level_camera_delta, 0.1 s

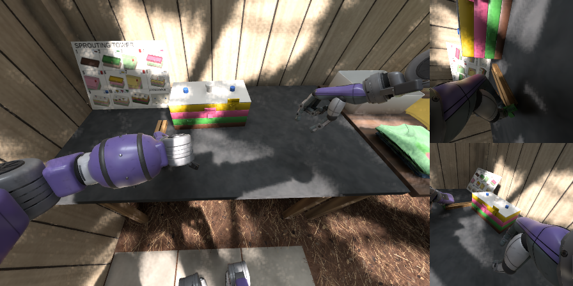R 272 293 315, -28 95 -13, -50 -3 86, 22, tips 15 21 124, 15 73 126, 6 44 74, -10 40 66. L -230 438 300, -73 68 -9, 9 -4 -100, 0, tips 15 -38 125, 16 -53 126, 7 -44 64, -10 -42 57. Base. Camera 480, 0 78 63, 100 0 0

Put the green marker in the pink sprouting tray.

R500500500500500500499t500500500i500500500m500500500r500500500 L501490499501500498501t501492498i502508498m500500500r500500500 B500500500
